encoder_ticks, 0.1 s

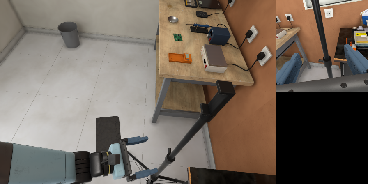R joints -66 25 -15 136 -143 58 -7, 627 419 987, 92 32 -21, 32 -95 0, 94. Camera 567 262 1546, 1 59 -81, 99 8 7
1293,2333,1877,3593,427,2708,1970,94

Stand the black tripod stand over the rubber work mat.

1326,2358,1873,3539,398,2676,1971,94
